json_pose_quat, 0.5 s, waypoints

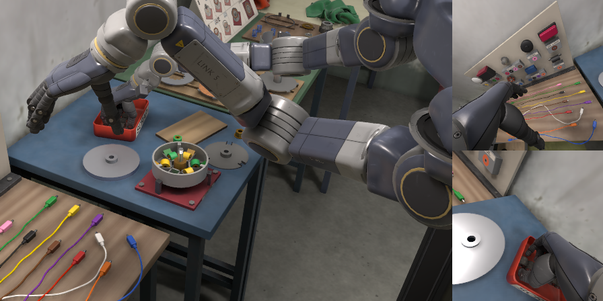R 649 -389 25, 0 0 -100, 100 -6 0, 18, tips 15 24 124, 15 70 126, 6 44 71, -10 42 64, -21 39 59. L 590 66 337, 0 0 -100, -100 0 0, 96, tips 15 12 123, 21 -106 124, 4 -106 125, -13 -107 122, -28 -104 102. Base. Camera 351 742 803, 1 -81 -58, -99 -8 9
{"right": {"position": [0.649, -0.389, 0.025], "rotation": [0.000, -0.727, -0.686, 0.002], "gripper": 0.018, "thumb": [0.015, 0.024, 0.124], "index": [0.015, 0.070, 0.126], "middle": [0.006, 0.044, 0.071], "ring": [-0.010, 0.042, 0.064], "little": [-0.021, 0.039, 0.059]}, "left": {"position": [0.590, 0.066, 0.337], "rotation": [0.000, 0.707, -0.707, -0.002], "gripper": 0.096, "thumb": [0.015, 0.012, 0.123], "index": [0.021, -0.106, 0.124], "middle": [0.004, -0.106, 0.125], "ring": [-0.013, -0.107, 0.122], "little": [-0.028, -0.104, 0.102]}, "base": [0.000, 0.000, 0.000]}

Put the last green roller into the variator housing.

{"right": {"position": [0.642, -0.388, 0.059], "rotation": [0.001, -0.736, -0.677, -0.002], "thumb": [0.016, 0.024, 0.124], "middle": [0.006, 0.044, 0.074], "ring": [-0.010, 0.040, 0.066]}, "left": {"rotation": [0.000, 0.707, -0.707, -0.001]}}
